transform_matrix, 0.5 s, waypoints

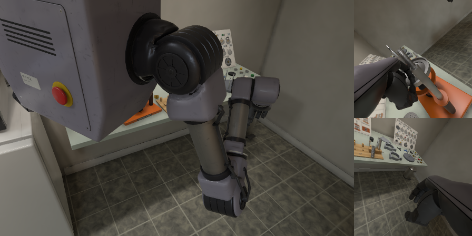R 445 -313 993, 0 3 -100, 100 8 1, 31, tips 15 24 124, 22 69 125, 5 70 126, -11 40 66, -27 38 59. L 480 306 938, 9 -11 -99, -76 64 -14, 0, tips 15 -39 108, 21 -52 109, 5 -45 63, -12 -43 56, -28 -40 51. Base. Camera -289 -374 1479, 73 36 -58, 48 -87 6
right matrix: -0.084 0.996 0.004 0.445 0.996 0.084 0.030 -0.313 0.030 0.007 -1.000 0.993; gripper: 0.031; thumb: 0.015 0.024 0.124; index: 0.022 0.069 0.125; middle: 0.005 0.070 0.126; ring: -0.011 0.040 0.066; little: -0.027 0.038 0.059
left matrix: -0.647 -0.757 0.091 0.480 -0.762 0.638 -0.108 0.306 0.024 -0.139 -0.990 0.938; gripper: 0.000; thumb: 0.015 -0.039 0.108; index: 0.021 -0.052 0.109; middle: 0.005 -0.045 0.063; ring: -0.012 -0.043 0.056; little: -0.028 -0.040 0.051
base: 0.000 0.000 0.000

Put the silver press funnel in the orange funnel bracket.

right matrix: -0.084 0.996 0.004 0.445 0.996 0.084 0.030 -0.312 0.030 0.007 -1.000 0.993; thumb: 0.014 0.023 0.124; index: 0.023 0.069 0.125
left matrix: -0.646 -0.760 0.065 0.482 -0.761 0.636 -0.127 0.309 0.055 -0.132 -0.990 0.920; thumb: 0.019 -0.058 0.097; index: 0.020 -0.035 0.097; middle: 0.005 -0.044 0.064; ring: -0.012 -0.042 0.056; little: -0.027 -0.040 0.051
